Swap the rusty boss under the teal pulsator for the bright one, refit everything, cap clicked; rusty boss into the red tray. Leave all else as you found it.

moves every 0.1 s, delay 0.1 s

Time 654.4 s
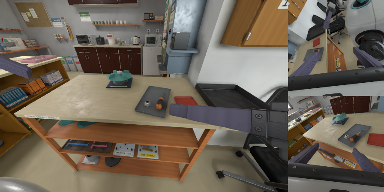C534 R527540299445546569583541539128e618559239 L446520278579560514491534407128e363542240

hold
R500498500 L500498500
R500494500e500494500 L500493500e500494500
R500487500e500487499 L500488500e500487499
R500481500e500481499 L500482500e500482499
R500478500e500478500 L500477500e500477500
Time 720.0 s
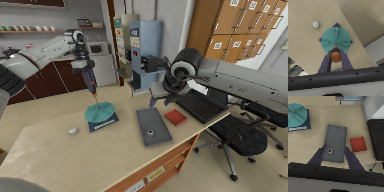C534 R515574346488587548597500525066e585528273 L420571380500600499502501600028e397526313

L500497499501543500500
L500499499500550500500
L500500500500551500500
L500500500500551500500
L500500500500551500500
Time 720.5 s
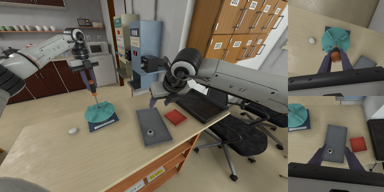C534 R515574346488587548597500525066e585528273 L420570380500600500570500572028e397526313

L500500500500552500500e499497498
L500500500500552500500
L500499500500551500500
L500499499500551499500
L500500500500552500500
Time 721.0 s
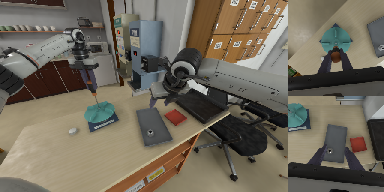C534 R515573346488587548597500525066e585528273 L420570380500600500598500481028e397526313

L499500500500552500500
L500500500500551500500
L500500500500551500500
L500500500500552500500
L500500500500552500500
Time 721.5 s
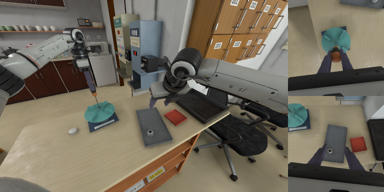C534 R515573346488587548597500525066e585528273 L420570380500600500539500408028e396526313

L499500500500551500500
L499499500500551500500e500497499
L500499500500551500500
L501499501500552500500
L501500500500552500500
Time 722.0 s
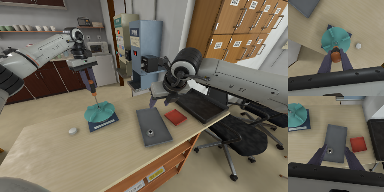C534 R515573346488587548597500525066e586528273 L420569380500600500445500417028e397526313

L500500500500551500500
L499500500500551500500
L500501500500548500500
L500505500500530500500
L500508500501507500500
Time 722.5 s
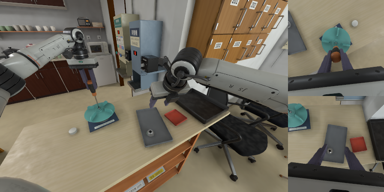C534 R515573346488587548597500525066e585528273 L420570380500600499400500498028e397526313

L500506500500480500500
L500505500499458500500e499498498
L500505501499448500500
L499505500500447500500
L499505500500447499500
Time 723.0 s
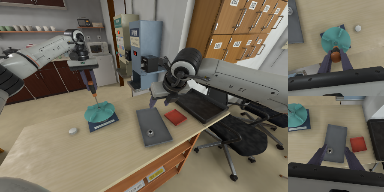C534 R515573346488587548597500525066e585528273 L420571380500600500410500457028e396526313

L499505500500446499500
L500505500499446500500
L500505500499447500500
L500505500500447499500
L500505500500446499500
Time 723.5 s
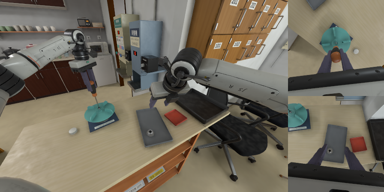C534 R515573346488587548597500525066e585528273 L420571380499600500487500401028e396526313

L500505500500446499500
L501505501500447499500
L501505501500447499500e499499500
L501505501500446499500e499498500
L500505501500446499500
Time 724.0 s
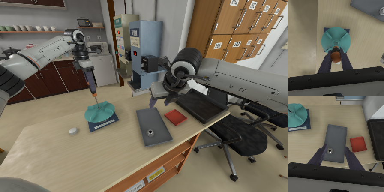C534 R515573346488587548597500525066e585528273 L420571380499600500576501436028e396526313

L500505501500447499500
L500505501500447499500
L501505501500446500500
L501505501500446500500
L500505501500447499500
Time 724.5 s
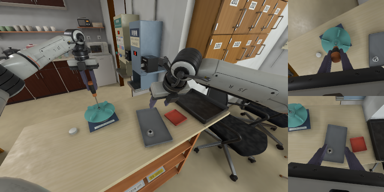C534 R515573346488587548597500525066e585528273 L420571380499600500595501530028e396526313

L500505501500447499500
L500505501500446499500e498499499
L500505502500446500500
L500505502500450500500
L500505501500469499500
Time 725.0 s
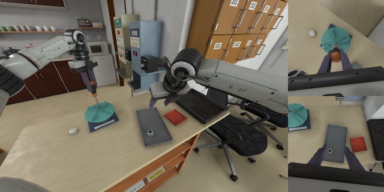C534 R515574346488587548597500525066e585528273 L420571380500600500527500596028e397526313

L499505501500489499500
hold
hold
L500500501500502500500
L500496501500509500500
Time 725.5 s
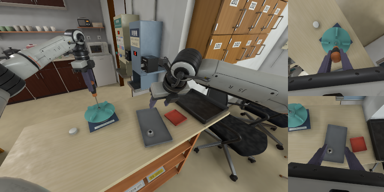C534 R515574346488587548597500525066e585528273 L420571380500600500500500600028e397526313

L500496500501526500500
L500497499501542500500
L500499499500550500500
L500500500500551500500
L500500500500551500500
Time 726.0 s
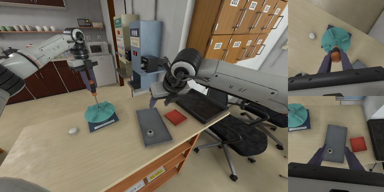C534 R515574346488587548597500525066e586528273 L420570380500600500555500584028e397526313

L500500500500551500500
L500500500500552500500
L500500500500552500500e499497498
L500499499500551499500
L500499500500551499500
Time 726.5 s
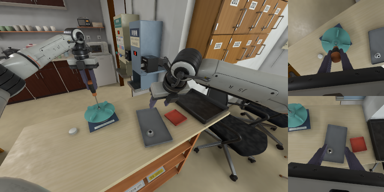C534 R515574346488587548597500525066e586528273 L420570380500600500600500501028e397526313

L500500500500552500500
L500500500500552500500
L500500500500551500500
L500500500500551500500
L500500500500552500500
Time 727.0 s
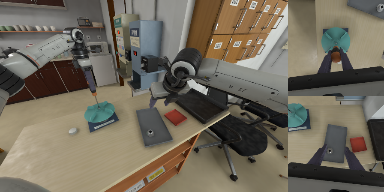C534 R515574346488587548597500525066e585528273 L420570380500600500556500417028e397526313

L499500500500552500500
L499500500500551500500
L500499500500551500500
L500499500500552500500e500497499
L500500500500552500500
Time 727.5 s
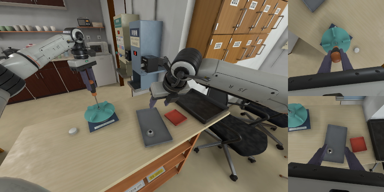C534 R515574346488587548597500525066e586528273 L420570380500600500462500407028e397526313

L500500501500551500500
L500500501500551500500
L500500500500552500500
L500500500500548500500
L500504500500529500500
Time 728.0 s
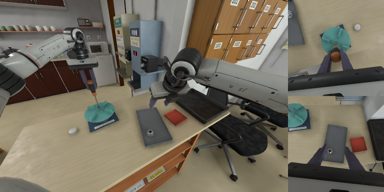C534 R515573346488587548597500525066e585528273 L420570380500600500402500481028e397526313

L500508500500507500500
L500506500500481500500
L500505500500459500500
L499505500500450500500
L499505500500448499500e497499498
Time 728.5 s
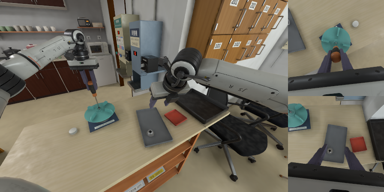C534 R515573346488587548597500525066e585528273 L420571380499600500403500476028e396527313

L499505500500448499500
L500505500500448500500
L500505500499448500500
L500505500499449499500
L500505500500449499500
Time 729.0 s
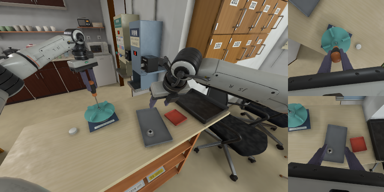C534 R515573346488587548597500525066e585528273 L420570380499600500464500407028e396526313

L500505500500448499500
L500505501500448499500
L500505501500448499500
L501505501500448499500e498499499
L501505501500448499500e498498498
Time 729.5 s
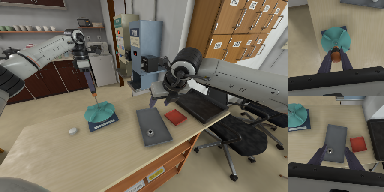C534 R515573346488587548597500525066e585528273 L420570380499600500557500418028e396527313

L501505501500448499500
L501505501500449499500
L500505501500449499500
L500505501500448499500
L500505501500448499500
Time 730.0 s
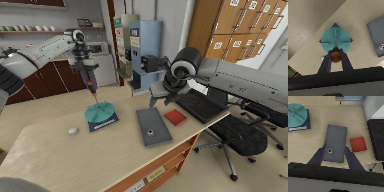C534 R515573346488587548597500525066e585528273 L420570380499600500600501499028e396526313

L501505501500448500500
L500505501500448500500
L500505501500448500500
L499505501500448499500
L499505502500448499500e499499500
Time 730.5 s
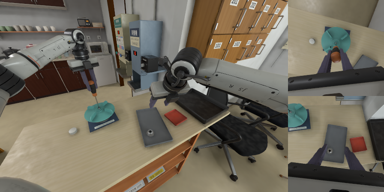C534 R515573346488587548597500525066e585528273 L420570380500600500557500582028e396526313

L499505502500448500500e499498499
L500505501500449500500
L500505501500449500500
L499505501500451500500
L499505501500469500500
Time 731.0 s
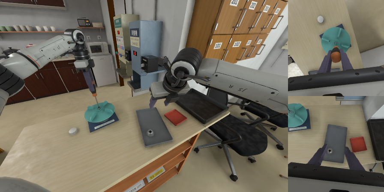C534 R515573346488587548597500525066e585528273 L420570380500600500465500594028e396526313

hold
hold
hold
L499501501
L499497501
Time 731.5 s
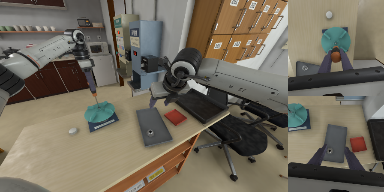C534 R515573346488587548597500525066e585528273 L420570380500600500442500581028e397526313

L499488500500499500500
L500480500501499500500
L498480501504501501500
L495484502506503502500
L492490503508504502500
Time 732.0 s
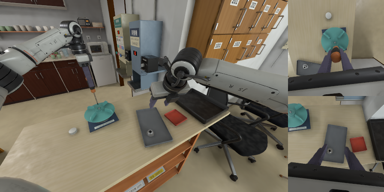C534 R515573346488587548597500525066e585528273 L419563380499600504442496582028e397524313

L491495503511505503500
L489499504513506504500
L488502505513506504500
L489503505513506504500
L489504505513507505500
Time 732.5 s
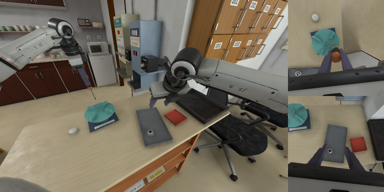C534 R515573346488587548597500525066e586528273 L414562383494596526452474584028e387526305

L490504505512506505500
L491504504511505504500
L494503503508503503500
L496502502504502502500
L498501501502501501500
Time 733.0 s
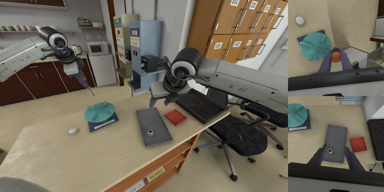C534 R515573346488587548597500525066e586528273 L409564385490588546462454580028e378532296

hold
hold
hold
B500500503
B500500510
B500500519
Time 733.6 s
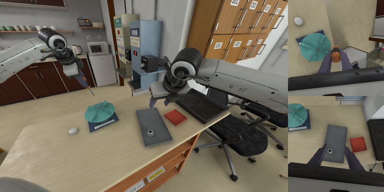C534 R515573346488587548597500525066e585528273 L409564385489588547463453580028e378532295

R499500500 B500500530
L499500500 B500500540
R499500500 L498500499 B500500548
R499500500 B500500556
R499500500 B500500563
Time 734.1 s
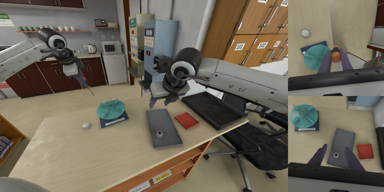C534 R515573346488587548597500525066e585528273 L409564385489588547463453580028e377532295

B500500569
L499499500 B500500573
B500500576
B500500577
B500500577
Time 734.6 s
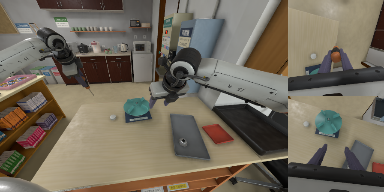C534 R515574346488587548597500525066e585528273 L408564385490588547463453580028e377532295

B500500576
B500500574
B500500570
B500500565
B500500559
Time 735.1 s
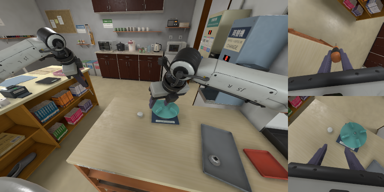C534 R515574346488587548597499525066e585528273 L408564385490588547463453580028e377532295

L501500500 B500500551
B500500542
B500500533
L501499500 B500500524
R501500500 L502499500 B500500513
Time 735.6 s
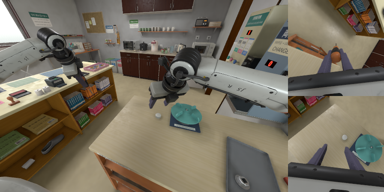C534 R515573346488587548597499525066e585528273 L408564385490588547463453580028e378532295

R502500500 L502500501
hold
hold
hold
R504501502500501500500
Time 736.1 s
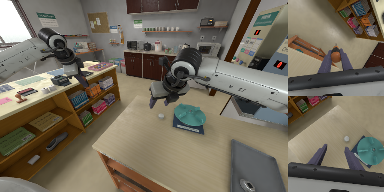C534 R515573346488587548597500525066e585528273 L409564385489588547463453580028e378532295

R511504505500503500500
R520507510500505500500
R527509513500507500500
R533511516500509500500
R537513518501511500500
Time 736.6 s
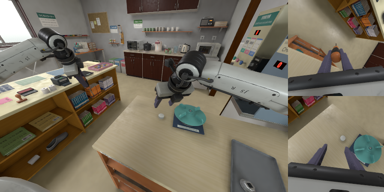C534 R523576350492587549598499518066e588529272 L409564385489588547463453580028e378532295

R539513519501511500500
R539513518500510500500
R539513518500511500500
R538513518501511500500
R538513518501510500500
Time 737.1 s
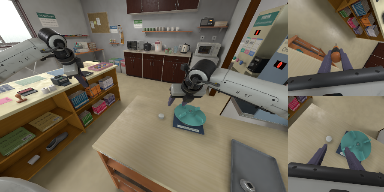C534 R545583360501587550600500497066e592533270 L409564385489588547463453580028e378532295

R538512518500510500500
R538512519500511499500
R537513518501511499500
R534512516501510500500
R530510514501508500500
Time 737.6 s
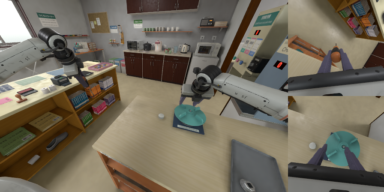C534 R566591370512586549597500477066e592537270 L409564385489588547463453580028e378532295

R522506510500506499500
R513504506500504499500
R505502503
hold
hold
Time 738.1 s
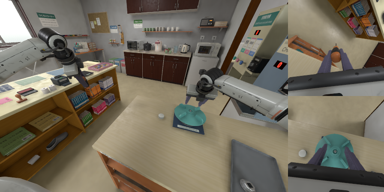C534 R576594375517586548595499468066e589539272 L409564385489588547463453580028e378532295

hold
R501505500
R501512500
R501520500500500501500
R500525500
R500525500
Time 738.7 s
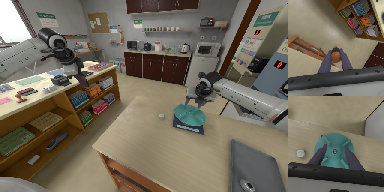C534 R576599375517586548595500468066e589541272 L409564385489588547463453580028e378532295

R500520500
R500514500
R500508500
hold
hold
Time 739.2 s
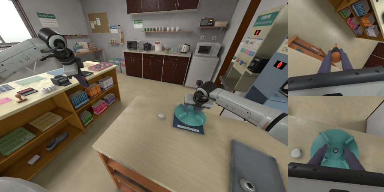C534 R576609375516586548595500468066e589546272 L409564385489588547463453580028e378532295

hold
R500500500500499500460
R500500500500499500460
R500500500500500500460
hold
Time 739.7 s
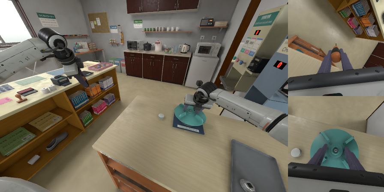C534 R576609375516586548595500469066e589546271 L409564385489588547463453580028e378532295

R500500500500500500460
R500500500500500500490
R500500500500500500490
R500500500500500500490
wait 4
R500499500
hold
R500497500
R500495500
R500494500
R500495500
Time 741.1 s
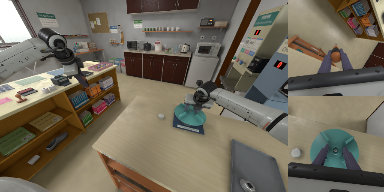C534 R576608375516586548595500468053e589546272 L409564385489588547463453580028e378532295

R500495500
R500494500
R500494500
R500494500
R500495500
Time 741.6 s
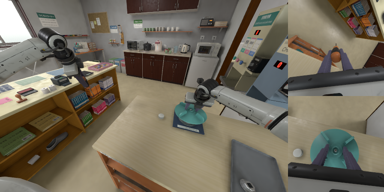C534 R576605375516586548595500468053e589544272 L409564385489588547463453580028e378532295

R501495500
R501496500
R500497500
R500498500
hold
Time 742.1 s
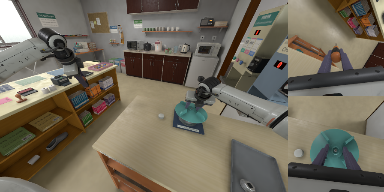C534 R577603375516586548595500468053e589543272 L409564385489588547463453580028e378532295

hold
hold
R499497498
R497495494501499500500
R493494487501497500500
R489494478500496500500
